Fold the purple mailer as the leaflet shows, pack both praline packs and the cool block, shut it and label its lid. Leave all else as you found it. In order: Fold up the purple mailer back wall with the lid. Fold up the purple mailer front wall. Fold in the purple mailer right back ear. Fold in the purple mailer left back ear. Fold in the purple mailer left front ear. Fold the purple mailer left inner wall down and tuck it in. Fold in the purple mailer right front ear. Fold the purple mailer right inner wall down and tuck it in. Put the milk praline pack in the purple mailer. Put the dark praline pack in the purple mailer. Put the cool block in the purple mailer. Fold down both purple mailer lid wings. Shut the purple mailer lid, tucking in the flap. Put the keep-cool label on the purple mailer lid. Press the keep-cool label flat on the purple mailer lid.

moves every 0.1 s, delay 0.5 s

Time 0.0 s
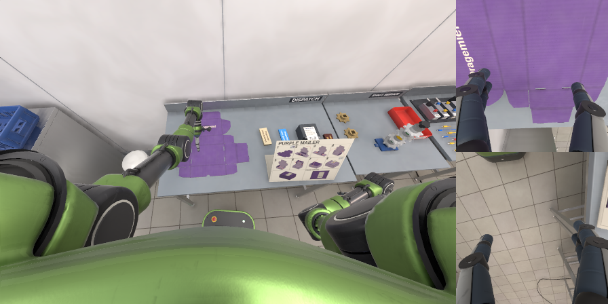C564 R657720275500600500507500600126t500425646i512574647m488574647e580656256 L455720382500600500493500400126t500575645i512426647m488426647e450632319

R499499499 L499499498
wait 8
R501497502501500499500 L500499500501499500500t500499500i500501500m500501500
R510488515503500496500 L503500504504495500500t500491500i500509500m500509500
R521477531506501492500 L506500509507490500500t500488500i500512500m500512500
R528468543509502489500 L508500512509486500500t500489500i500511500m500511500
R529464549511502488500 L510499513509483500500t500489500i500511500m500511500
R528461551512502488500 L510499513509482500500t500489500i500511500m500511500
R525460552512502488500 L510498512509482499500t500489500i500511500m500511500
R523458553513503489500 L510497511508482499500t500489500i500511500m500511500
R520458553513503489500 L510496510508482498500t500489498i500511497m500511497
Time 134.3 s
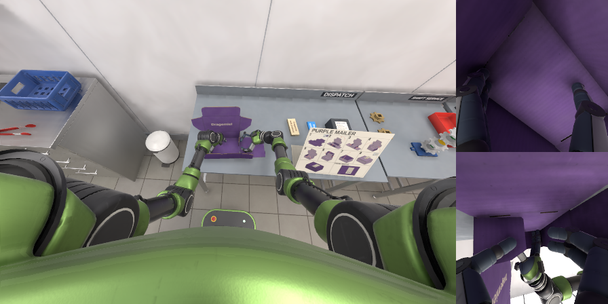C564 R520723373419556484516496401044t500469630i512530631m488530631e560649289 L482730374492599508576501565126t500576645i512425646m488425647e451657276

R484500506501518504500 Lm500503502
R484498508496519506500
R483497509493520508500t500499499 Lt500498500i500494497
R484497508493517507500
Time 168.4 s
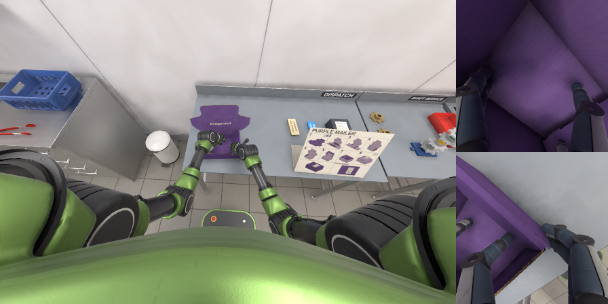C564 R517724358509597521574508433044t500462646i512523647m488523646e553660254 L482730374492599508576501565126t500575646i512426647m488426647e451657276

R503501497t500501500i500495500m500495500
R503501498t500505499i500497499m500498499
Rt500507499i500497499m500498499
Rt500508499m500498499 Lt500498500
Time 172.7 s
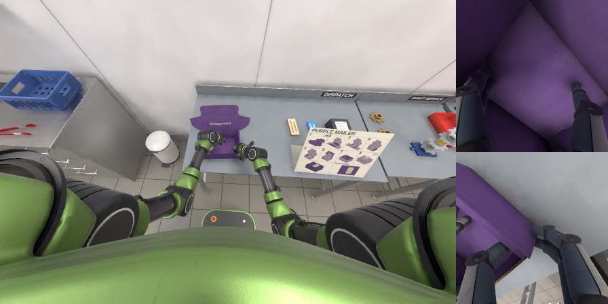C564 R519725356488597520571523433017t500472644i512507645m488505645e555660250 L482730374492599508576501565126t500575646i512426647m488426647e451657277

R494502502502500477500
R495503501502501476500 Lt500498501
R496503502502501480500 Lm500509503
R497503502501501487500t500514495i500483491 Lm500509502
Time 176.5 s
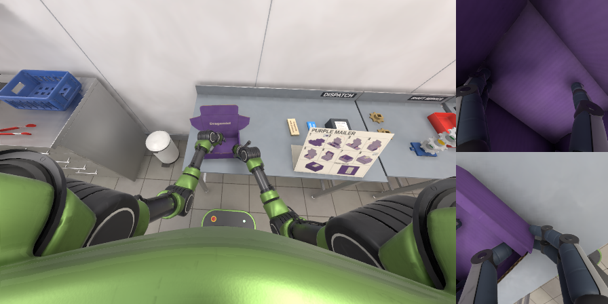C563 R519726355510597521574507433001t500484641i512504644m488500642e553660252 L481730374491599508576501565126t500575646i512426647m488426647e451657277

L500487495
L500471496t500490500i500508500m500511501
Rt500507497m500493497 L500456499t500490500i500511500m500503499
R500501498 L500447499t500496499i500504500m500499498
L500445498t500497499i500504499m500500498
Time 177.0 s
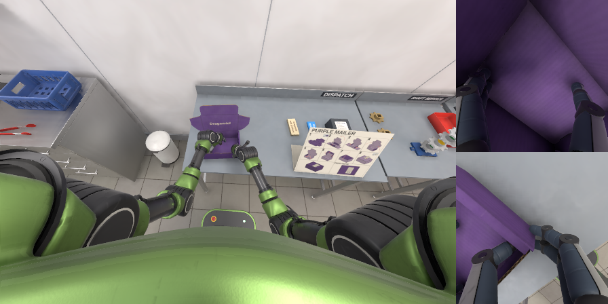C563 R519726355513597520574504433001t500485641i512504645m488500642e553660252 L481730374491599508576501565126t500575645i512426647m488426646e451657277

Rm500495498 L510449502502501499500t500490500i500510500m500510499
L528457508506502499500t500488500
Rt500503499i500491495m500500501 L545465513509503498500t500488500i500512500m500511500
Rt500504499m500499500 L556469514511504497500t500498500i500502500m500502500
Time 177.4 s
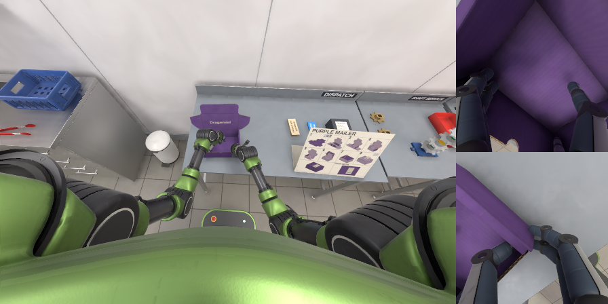C564 R519726355513597521574505433000t500484641i512503644m488499642e553660251 L482723373492599508576501565115t500567646i512433647m488437648e451658273

Rt500507498i500489493m500498499 L560470513511504495500t500489500i500509500m500510500
Rt500509496i500487492m500495497 L562472511510503493500t500499500i500501500m500501500
L563478509507501490500t500489500i500508500m500508500
Rt500514495i500482491m500490497 L565486508504497487500t500501500i500501500m500501500
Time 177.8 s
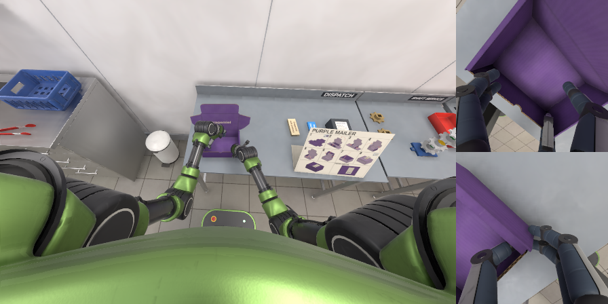C564 R519726355513597521574505432000t500483641i512502644m488498642e553660252 L485707374493599510577499564098t500558646i512443647m488443647e451658274

L560502508499493484500
L550523508495490482500
Rm500492497 L534531506493490485500m500499500
L518524503495493490500m500499500
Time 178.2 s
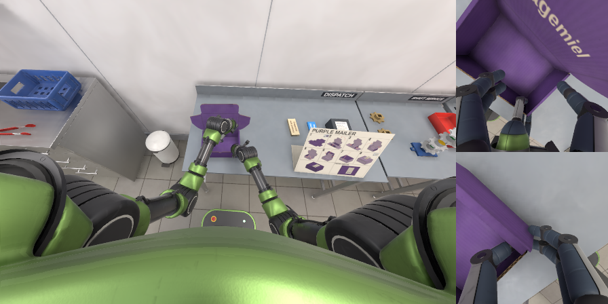C564 R519726355513597521574505432000t500483641i512502644m488498642e553660251 L503697378498598522579488560082t500549646i512450647m488451647e456657277

L507512501
hold
hold
hold
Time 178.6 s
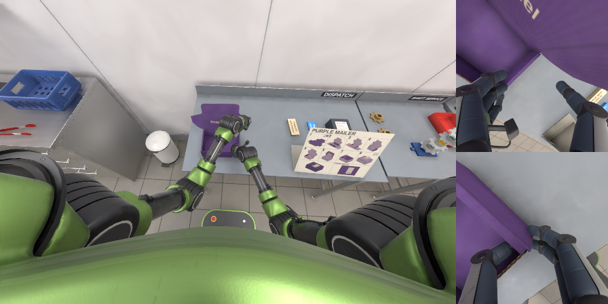C564 R519726355513597521574504432000t500483641i512501645m488497643e553660252 L523696381512597523573476564080t500549646i512452647m488452647e461654282

hold
hold
hold
L498500500
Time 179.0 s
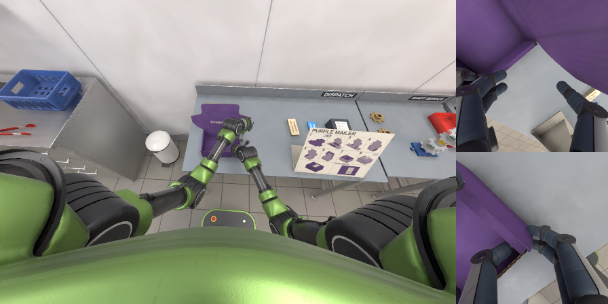C564 R519726355513597521574504432000t500483641i512501645m488497643e553660251 L528702382519596520566473570081t500550646i512451647m488452647e463653284

hold
hold
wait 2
L501507501500503500500
L502513503500505500500
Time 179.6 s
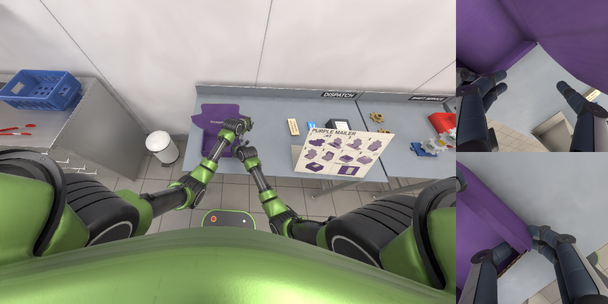C564 R519726355513597521574504432000t500483641i512501645m488497643e553660251 L528702382519596520566473570081t500550646i512451647m488452647e463653284

L502517503500505500500
L501515501
L500513500
L500515499
L500517499
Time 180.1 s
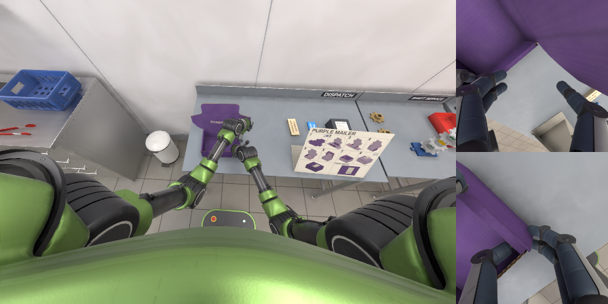C564 R519726355513597521574504432000t500483641i512501645m488497643e553660251 L528704382519596519567473569081t500550646i512451647m488452647e463653284

L499519499
L499518499i500500503
hold
hold
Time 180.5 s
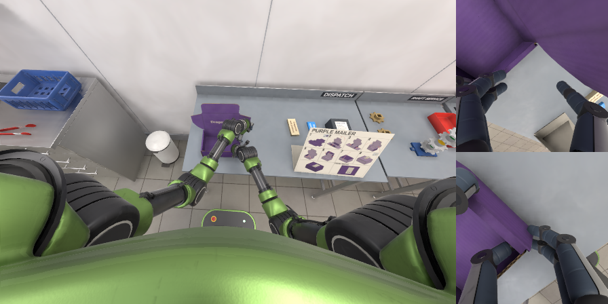C564 R519726356513597521574505432000t500483642i512501645m488497643e553660252 L528707384519596519570474567081t500550646i512451645m488452647e464653286

Li500499505
L499511499
L499507499i500499506
L500503499i500498505
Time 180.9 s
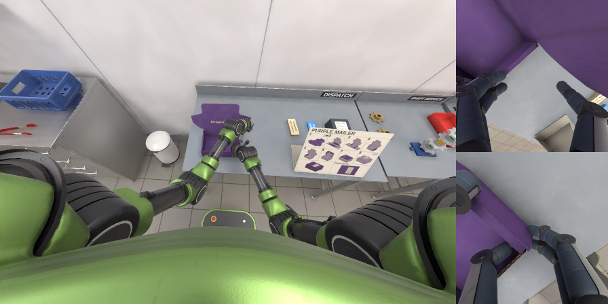C563 R519726357513597521574505432000t500483642i512501645m488497643e553660253 L528707385517597518570475567081t500550646i512452644m488452647e464652288

L500501499
Ri500482489m500493497
hold
L499504498
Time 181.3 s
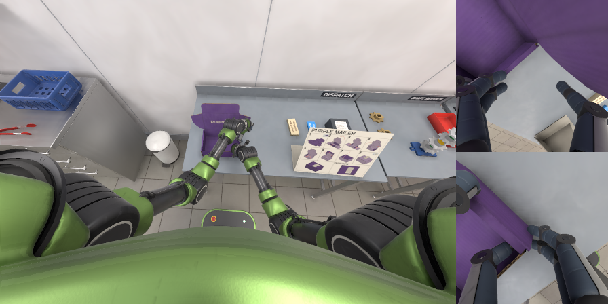C563 R519726357513597521574505432000t500483642i512501645m488497643e553660253 L528707384516597517570476568081t500550646i512452645m488451647e465652289

Li500499500
hold
hold
L499508499i500499500
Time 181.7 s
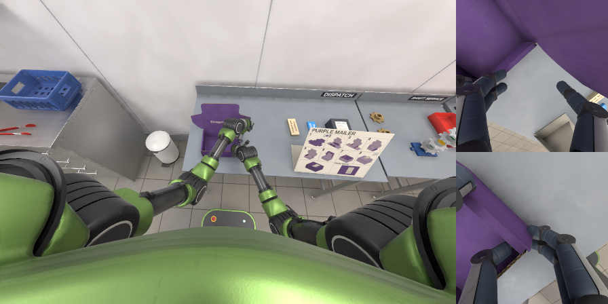C564 R519726356513597521574504432000t500483642i512501645m488497643e553660252 L528706384518597518570475567082t500550646i512451649m488452647e464652287

L499512499i500499499
L499516499
L499520499
L499522498i500499501
L499524498
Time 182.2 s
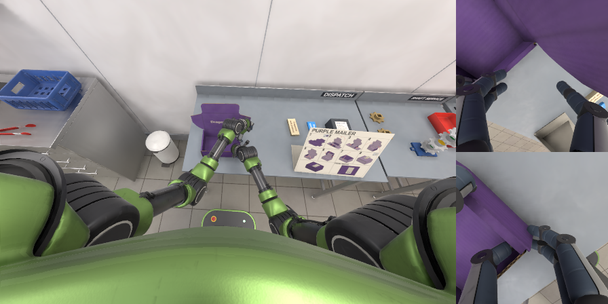C564 R519726356513597521574504432000t500483642i512501645m488497643e553660252 L528706384519597518570474567081t500550646i512451648m488452647e464652287

Li500499503
L499522499
Li500498506
L500520499
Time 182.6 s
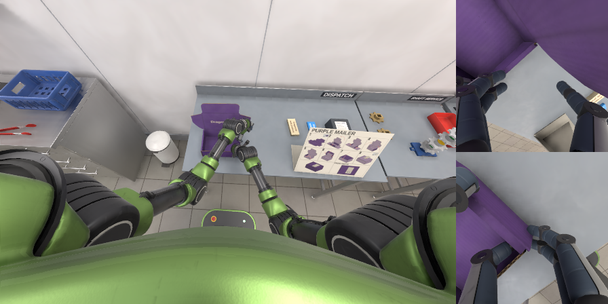C563 R519726356513597521574505432000t500482642i512501645m488496643e553660253 L529707385518597518570475567082t500550646i512451645m488452647e464652288

L500515498i500497507
L500509498
L500504498i500496506
L500501498
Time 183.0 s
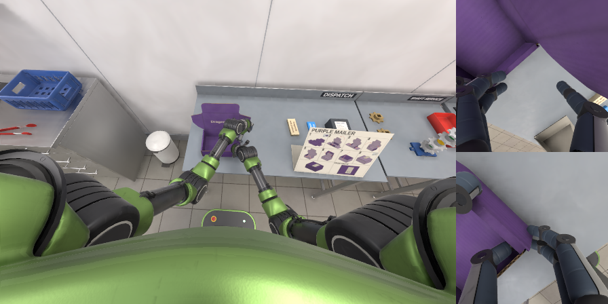C563 R519726357513597521574505432000t500482642i512501645m488496643e553660254 L528708385516597517569476568081t500550646i512452643m488452647e465652289

L500502498i500495503
hold
Rm500495497 Li500497500
L499504497
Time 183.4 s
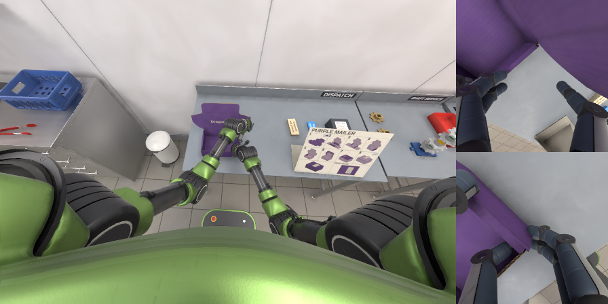C563 R519726357513597521574505432000t500482642i512501645m488496643e553660253 L528707385516597517570477568081t500550646i512452647m488452647e465652289

Li500497499
Li500497499
L500506498i500497498
L500510498i500497498
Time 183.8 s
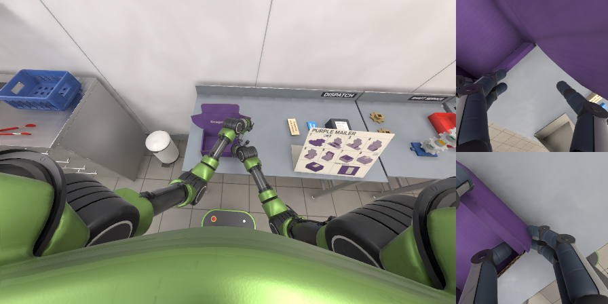C564 R519726355513597521574504432000t500483642i512500644m488496643e553660252 L528706384518597518570475567082t500550646i512450650m488452647e464652287

L500514498
L500517498i500498499
L499521498
L499523498
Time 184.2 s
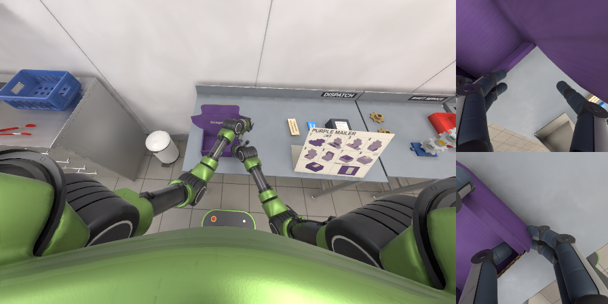C564 R519726355513597521574504432000t500483642i512500644m488496643e553660252 L528706383519597518570474566082t500550646i512451649m488452647e464652286

L500523498i500498503
Rt500515494m500496499
Li500498506
L500520497
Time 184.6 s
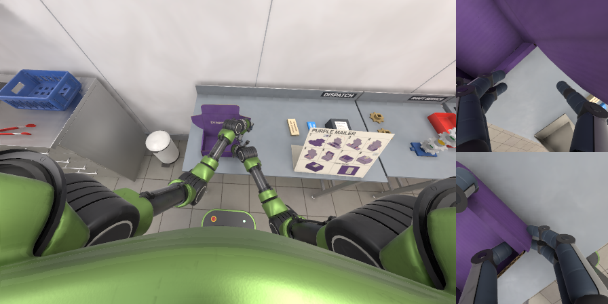C564 R519726356513597521573504432000t500483642i512500644m488496643e553660252 L528707384518597518570474567082t500550646i512450644m488452647e464652287

Li500498507
Li500498507
L500517497
L500511498i500497506
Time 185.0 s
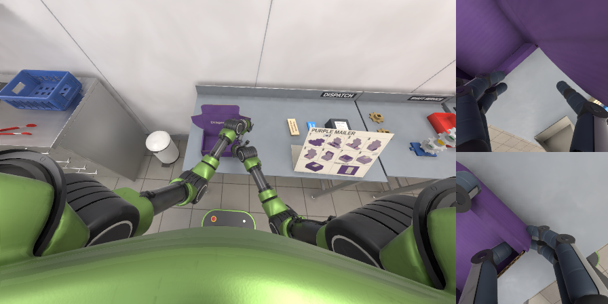C563 R519726357513597521573505432000t500482642i512500644m488496643e553660254 L528708385516597518570476568082t500550646i512450642m488452647e465652289

L500506498
L500501498
L500500497
hold
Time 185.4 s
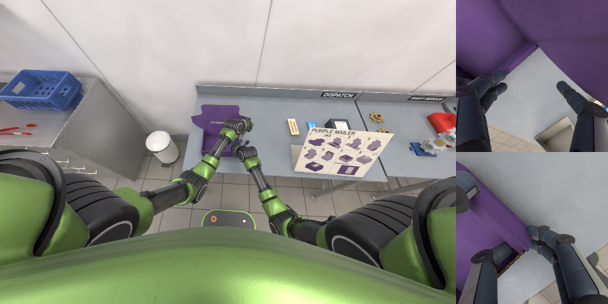C563 R519726357513597521573505432000t500482642i512500644m488495643e553660254 L528708385516597517570477568081t500550646i512451645m488452647e465651289

hold
Li500497500
Li500497499
hold
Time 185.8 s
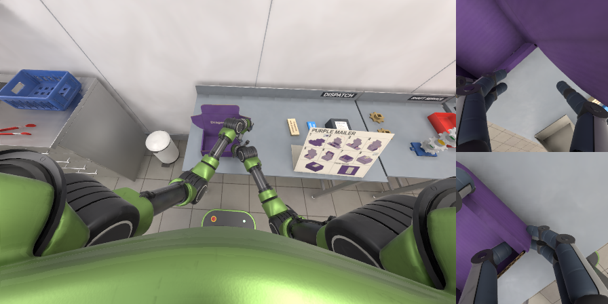C564 R519726356513597521574504432000t500482642i512500644m488496643e553660252 L528706384517597517570476567081t500550646i512451649m488452647e464652288

L500503498i500497498
R499500500t500512495i500487493m500497499
R499498500t500504499i500496498m500499500 Li500497498
R499496500t500499500i500501500m500501500
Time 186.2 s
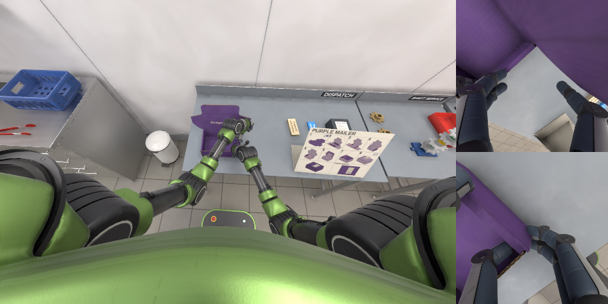C564 R519726355513597520574504432000t500482642i512500644m488496643e553660252 L528706384518597518570474567082t500550646i512451650m488452647e464652286

Rt500498500i500502500m500502500
R500496500t500497500i500503500m500504500 Li500498499
Rt500496500i500503499m500504500
R500498499t500485502i500520500m500523502 L500500498
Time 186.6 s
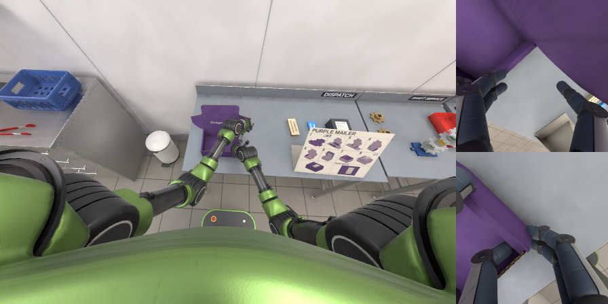C564 R519726355513597520574504432000t500482642i512500644m488496643e553660251 L528706383519596518570474566082t500550646i512451648m488452647e463653286

Rt500483503i500523501m500525503 L500495498
R500498499t500489502i500519501m500522502 L500488499
R500487499t500498501i500509501m500512501 L500476499i500500501
R500475499t500504500i500503501 L497467499i500501501
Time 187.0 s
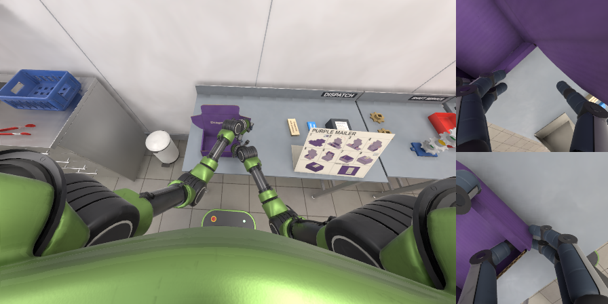C564 R519725355513597521574504432004t500480642i512504645m488499643e553660251 L528707383519596519570473566082t500550646i512451646m488452647e463653285

R500465499t500506501m500503501 L483467495
R500461499t500507500 L466473490i500502500
R499460499t500505500 L453479486i500501500
R499462499 L447481485
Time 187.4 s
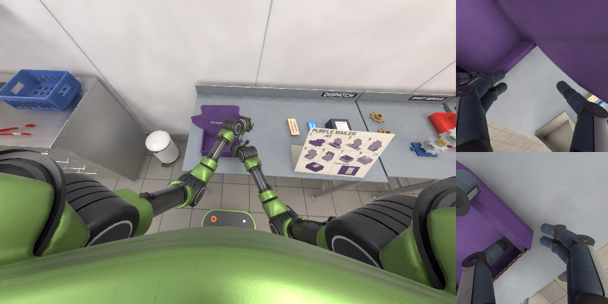C564 R519725355513597521574504432041t500465645i512524646m488522646e553660251 L528705383520596519570473566082t500550646i512449646m488451647e463653285

R499472499 L446482485
L445483485
L446483485
L449483486
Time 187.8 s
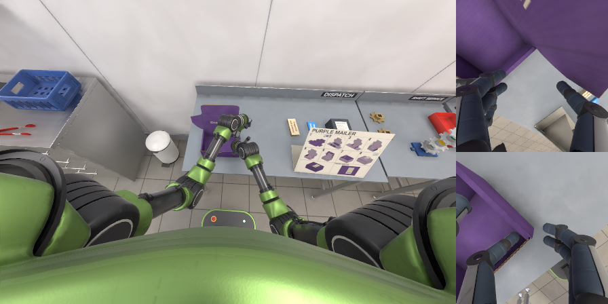C564 R519714355513597521574505432038t500471646i512526647m488526647e553660250 L522695381520596519570473566082t500550646i512450647m488451647e461654283

L463487490
hold
hold
hold
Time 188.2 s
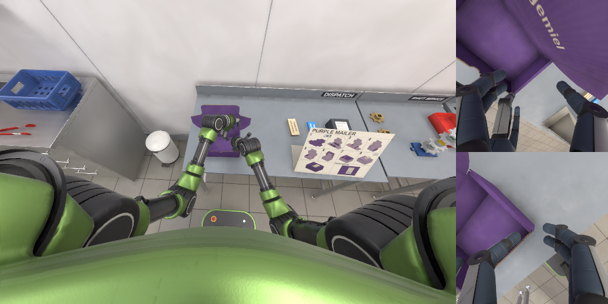C564 R519706355513597521574505432036t500473645i512526647m488526647e554660251 L505689377520596519570472566082t500550646i512451647m488451647e454657276

L500500499
hold
hold
hold
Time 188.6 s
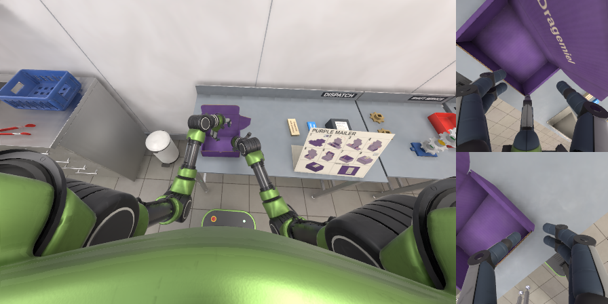C564 R519705355513597521574504432036t500473645i512526647m488526647e554660251 L494686374520596519570473566082t500550646i512451647m488451647e450658271

R500499498 L500499498
hold
R501499498
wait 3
R504480493503501499500 L502479507504501499500
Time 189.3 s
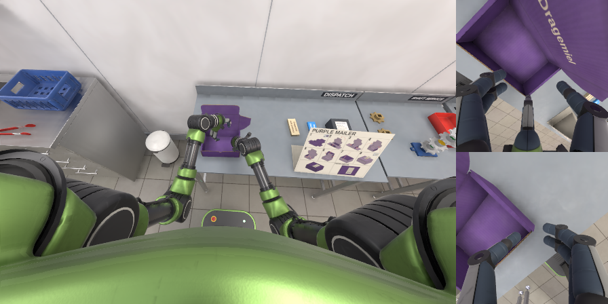C564 R519705355513597521574504432036t500473645i512526647m488526647e554660251 L493686374520596519570473566082t500550646i512451647m488451647e450658271

R509461489507502499500 L505458515507503498500t500496500i500503500m500504500
R517447496513503497500 L506439522511503497500t500498500i500502500m500502500
R525445508517504496500 L506434524512504497500t500494500i500505500m500505500
R531446520519506495500 L505435527514503498500t500501500i500501500m500499500
R534448526520507495500 L503438532515502499500t500501500m500499500
R535449528520507494500 L500443540517501500500
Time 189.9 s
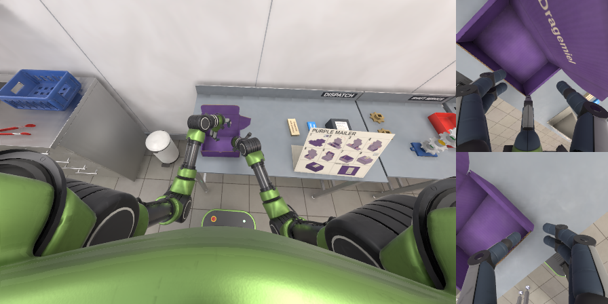C564 R519704355514597521573505432036t500473645i512526647m488526647e554660250 L493685374520596519570472566082t500550646i512451647m488451647e450658271

R536449528520507493500 L497450547518499502500
R537449525520507492500 L492462554518498507500
R536451522519507493500 L486474558518496512500
R526464514514505495500 L480488560517495519500
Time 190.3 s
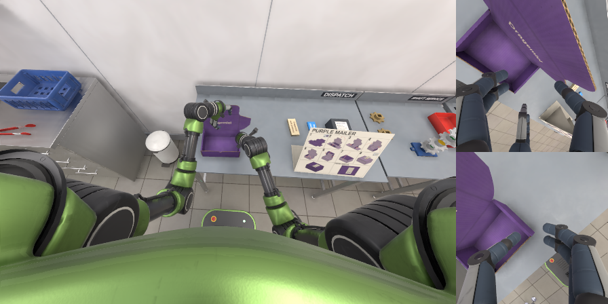C564 R526687356518592536571513431036t500473645i512526647m488526647e556660245 L495665383524592530571462559074t500546646i512454647m488455647e451656279

L476499557515494524500
R505492502503501498500 L481504541510495520500
L488503522
hold
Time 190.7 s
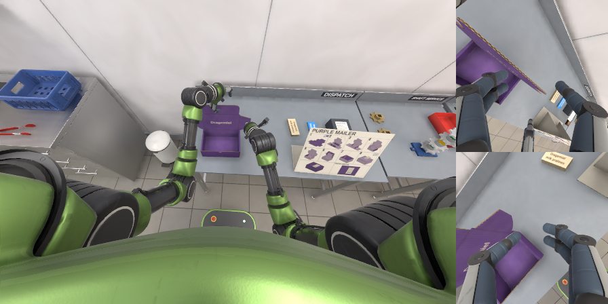C564 R538671366528580553567524429036t500473645i512526647m488526647e555660245 L495648397522585547572453551077t500548646i512454647m488453647e454653289

hold
hold
hold
R500497499 L500498499
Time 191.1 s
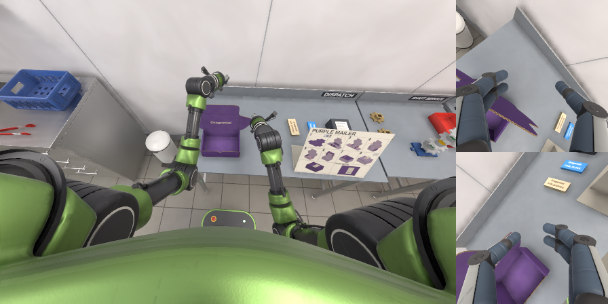C564 R545662369533572561565529430036t500473645i512526647m488526647e555660245 L488646416501579562579462548077t500548646i512454647m488453647e456648298

R500491499e500493502 L500491499e500492501
R500481499e500484502 L500481499e500483501
R500473499e499476502 L500472499e500475502
R500470498e499473502 L500470498e500472501
